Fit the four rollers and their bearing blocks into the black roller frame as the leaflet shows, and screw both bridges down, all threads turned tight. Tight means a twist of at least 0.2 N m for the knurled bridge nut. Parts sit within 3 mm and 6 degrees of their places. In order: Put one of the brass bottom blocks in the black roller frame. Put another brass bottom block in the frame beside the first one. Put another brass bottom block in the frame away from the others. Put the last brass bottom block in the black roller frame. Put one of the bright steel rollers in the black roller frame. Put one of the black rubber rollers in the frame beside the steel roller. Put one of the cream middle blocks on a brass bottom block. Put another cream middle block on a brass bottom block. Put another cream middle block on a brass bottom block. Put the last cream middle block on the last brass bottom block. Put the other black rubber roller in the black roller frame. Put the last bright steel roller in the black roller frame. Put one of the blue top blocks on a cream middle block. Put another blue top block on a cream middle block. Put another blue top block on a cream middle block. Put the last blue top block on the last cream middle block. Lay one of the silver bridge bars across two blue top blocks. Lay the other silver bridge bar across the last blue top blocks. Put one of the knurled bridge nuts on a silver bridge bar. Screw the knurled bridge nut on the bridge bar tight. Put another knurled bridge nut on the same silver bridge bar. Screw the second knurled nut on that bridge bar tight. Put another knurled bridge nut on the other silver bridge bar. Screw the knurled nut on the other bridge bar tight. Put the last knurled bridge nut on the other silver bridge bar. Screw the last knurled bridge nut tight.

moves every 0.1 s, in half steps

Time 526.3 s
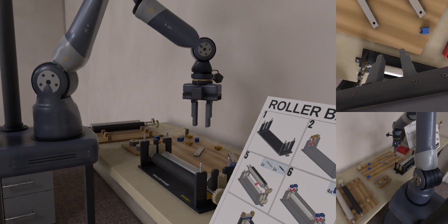C510 R526551485500600499590499457032e461439482

R492498608502464501500
R491498610502464501500
R492500608502466501500
R492500608502466501500
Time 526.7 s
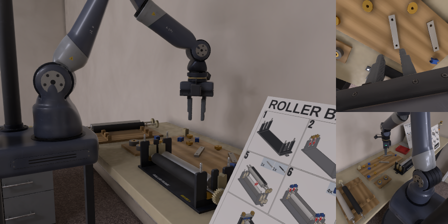C510 R524551509500600500599500483032e461439492

R492500608500466500500
R492500608500466500500
R491500610502466501500
R491500610502466501500
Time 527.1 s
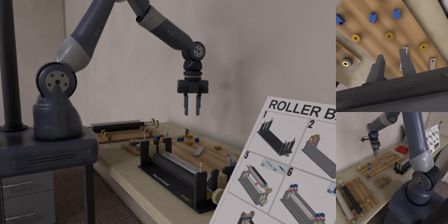C510 R522551534500600499600500510032e462442503

R492502608502466501500
R490508608502468501500
R493514606502470499500
R492526602502472499500
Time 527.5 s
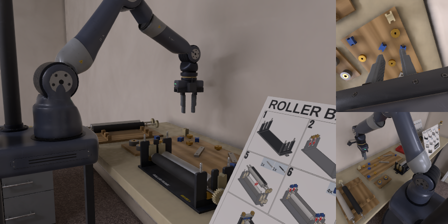C510 R520554558500600500594500533032e463447515

R493540592500474500500
R495550563500478500500
R497556539502484501500
R499546516502490499500
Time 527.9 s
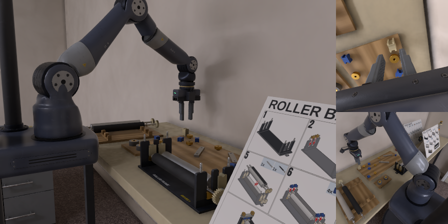C510 R519565571500600499588501547032e467457526

R499534504
R499516498
hold
hold
R499498498
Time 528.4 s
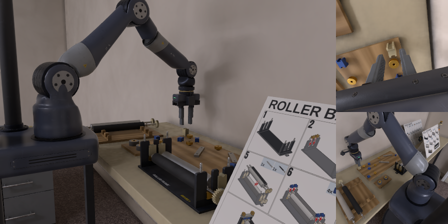C510 R519569571500600500588500548032e468459527

hold
hold
R499498496
hold
R499498496
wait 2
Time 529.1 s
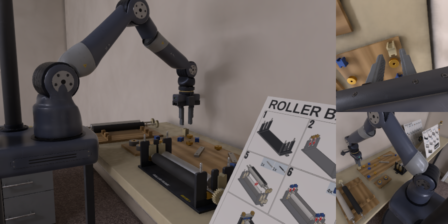C510 R519569570500600500588500548032e468459527

hold
R498516499
R496532501
R496534499
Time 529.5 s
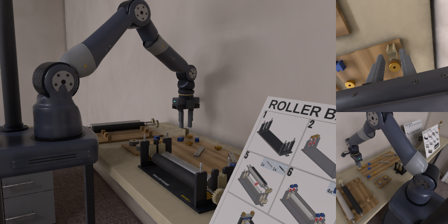C510 R519573571500600500588500548032e469461528

R499526498
hold
R500502500
R498498499502498501477
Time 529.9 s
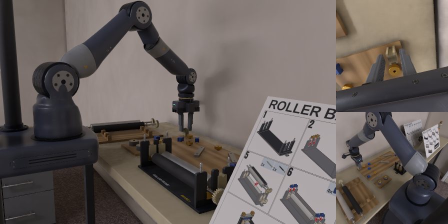C510 R519576571500600500588500548031e470463529

hold
R499498498500500500500
hold
hold
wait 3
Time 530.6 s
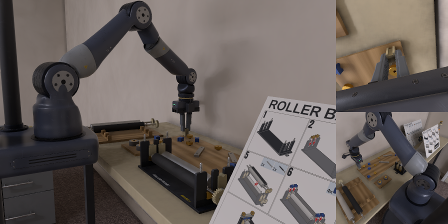C510 R519576571500600500588500548017e470462529

R501474498
R501448496500502500500
R499422489500508500500
R500410481500514500500
